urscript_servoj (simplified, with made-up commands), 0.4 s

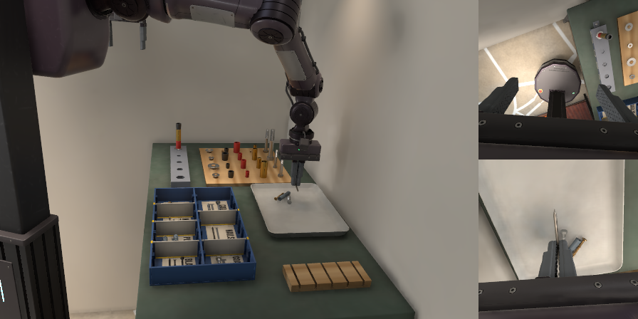R joints 30 86 -68 78 -53 4 67, 322 -594 81, 0 0 -100, -27 96 0, 3. L joints 122 12 -114 86 -76 32 161, 511 35 396, 0 0 -100, 0 -100 0, 110. Torso joints 918. Base. Camera -765 -666 571, 90 20 -37, 24 -97 6
right: servoj([0.5317, 1.4987, -1.1811, 1.3535, -0.9189, 0.0636, 1.1627])
right: rq_move(248)
left: servoj([2.1288, 0.2081, -1.9921, 1.4957, -1.3221, 0.5634, 2.8124])
left: rq_move(0)
set_torso([0.918])
set_base([0.000, 0.000, 0.0000])

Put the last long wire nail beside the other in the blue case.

right: servoj([0.3575, 1.7830, -1.3514, 1.8189, -0.5745, -0.0057, 1.2964])
right: rq_move(254)
left: servoj([2.1272, 0.2042, -1.9943, 1.4887, -1.3217, 0.5649, 2.8092])
set_base([0.000, 0.000, 0.0001])
